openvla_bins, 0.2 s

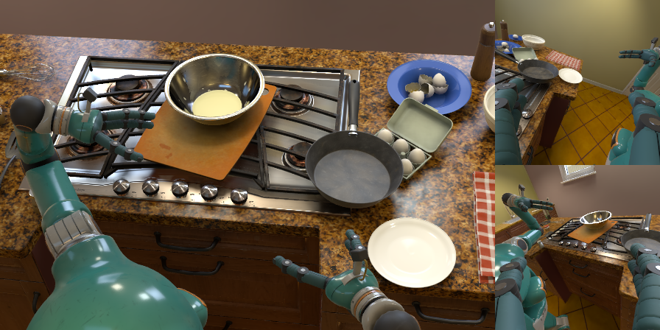R 125 155 1337, -45 -46 77, 89 -22 40, 126, tips 0 -75 146, 12 74 147, -12 74 147. L -217 -56 1535, 97 21 8, -4 54 -84, 126, tips 0 75 145, 12 -74 147, -12 -74 147. Camera 1438, -6 -68 -73

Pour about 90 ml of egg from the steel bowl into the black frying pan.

128 128 128 128 128 128 255 128 128 128 128 128 128 128 128 128 128 128 128 128 128 128 255 128 127 128 128 129 128 128 129 128
